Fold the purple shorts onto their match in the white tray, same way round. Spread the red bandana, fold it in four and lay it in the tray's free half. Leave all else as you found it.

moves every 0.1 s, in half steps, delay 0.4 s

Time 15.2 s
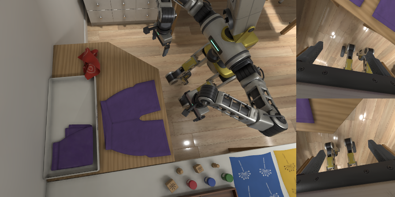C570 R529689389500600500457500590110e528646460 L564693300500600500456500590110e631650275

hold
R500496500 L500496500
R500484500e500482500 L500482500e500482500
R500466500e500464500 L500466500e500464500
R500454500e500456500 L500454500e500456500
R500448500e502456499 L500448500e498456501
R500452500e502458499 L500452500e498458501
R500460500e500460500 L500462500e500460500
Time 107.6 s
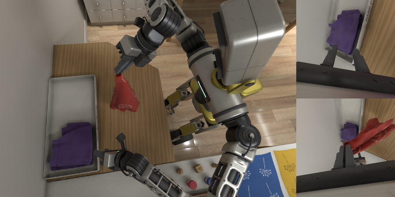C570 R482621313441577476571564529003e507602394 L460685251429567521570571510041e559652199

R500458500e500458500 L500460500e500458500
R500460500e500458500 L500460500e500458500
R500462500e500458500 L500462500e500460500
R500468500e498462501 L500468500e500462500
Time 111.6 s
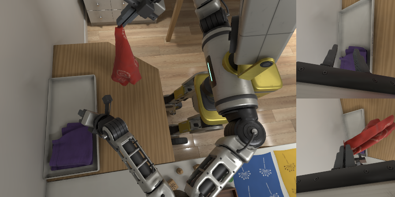C570 R484600341436577492576564509003e530580413 L447665287437567538570571491041e529630211

hold
hold
hold
hold
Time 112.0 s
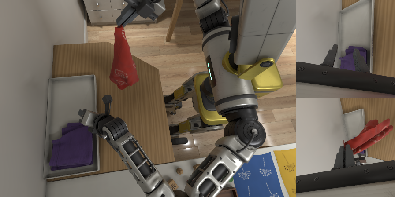C570 R484600341436577492576564509003e530580413 L447665287437567538570571491041e529630211

hold
hold
hold
hold
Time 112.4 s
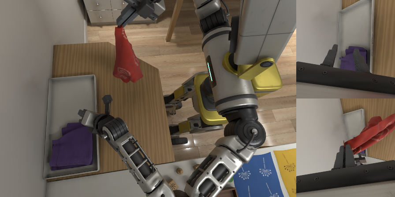C570 R484600341436577492576564509003e530580413 L447665287437567538570571491041e529630211

hold
hold
hold
hold
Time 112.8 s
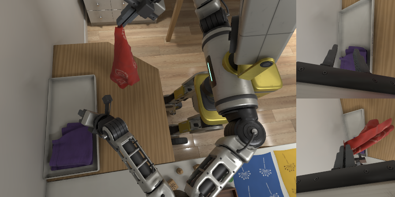C570 R484600341436577492576564509003e530580413 L447665287437567538570571491041e529630211

hold
hold
hold
hold
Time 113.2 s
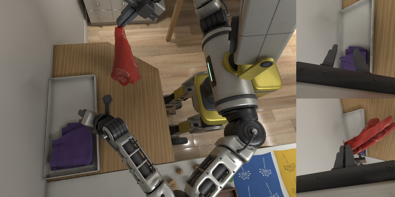C570 R484600341436577492576564509003e530580413 L447665287437567538570571491041e529630211

hold
hold
hold
hold
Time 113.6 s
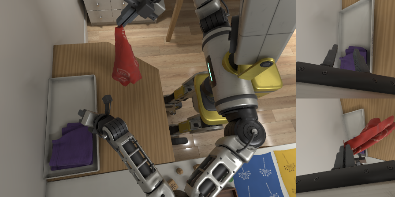C570 R484600341436577492576564509003e530580413 L447665287437567538570571491041e529630211

hold
hold
hold
hold
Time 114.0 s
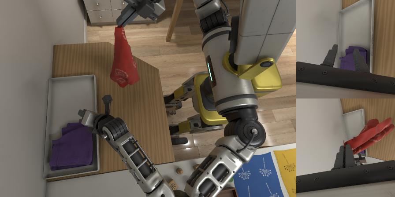C570 R484600341436577492576564509003e530580413 L447665287437567538570571491041e529630211

hold
hold
hold
hold
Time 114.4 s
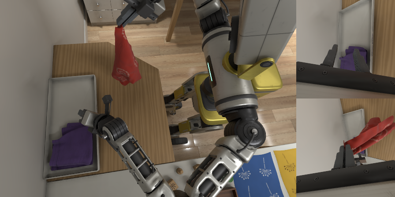C570 R484600341436577492576564509003e530580413 L447665287437567538570571491041e529630211

hold
hold
hold
hold
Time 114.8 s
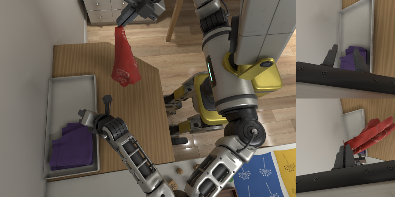C570 R484600341436577492576564509003e530580413 L447665287437567538570571491041e529630211

hold
hold
hold
hold
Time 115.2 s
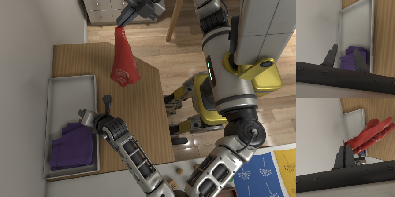C570 R484600341436577492576564509003e530580413 L447665287437567538570571491041e529630211

hold
hold
hold
hold
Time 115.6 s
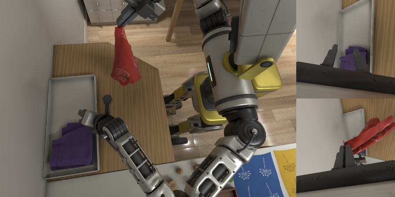C570 R484600341436577492576564509003e530580413 L447665287437567538570571491041e529630211

hold
hold
hold
hold
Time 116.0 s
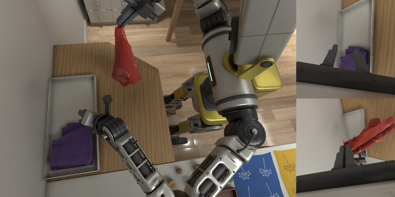C570 R484600341436577492576564509003e530580413 L447665287437567538570571491041e529630211

hold
hold
hold
hold
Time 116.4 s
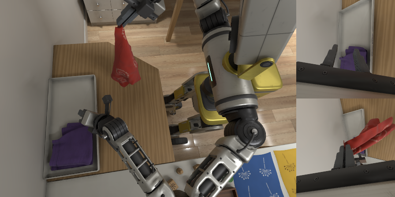C570 R484600341436577492576564509003e530580413 L447665287437567538570571491041e529630211

L507502500502500496509
L517504501506500491500
L527506502511500484500
L533508503513500480500
L535510504515500479500
L536510505515500479500
L537508503515500479500
L537508503515500479500
